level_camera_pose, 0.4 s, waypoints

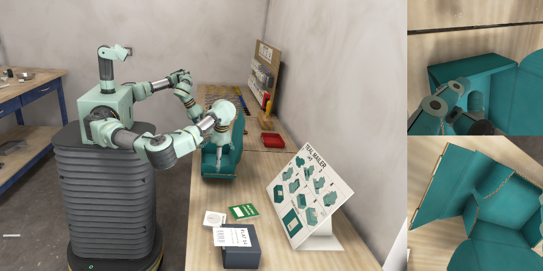R 92 549 1018, 0 94 34, -1 -34 94, 142, tips 0 -82 146, 69 40 149, -70 40 149. L 44 578 1352, 54 84 1, 72 -47 51, 20, tips 0 -30 133, 8 -9 153, -11 -5 154. Base. Camera 721, 3 42 91, 100 -6 0
R523637504500594534499466594142t500500500i500500500m500500500 L511644588554584501572453551020t500500500i500500500m500500500 B500500500

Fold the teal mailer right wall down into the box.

Rt500499500i504503497m496503497 L511645588554584501572454552022t500530504i487510370m513504368
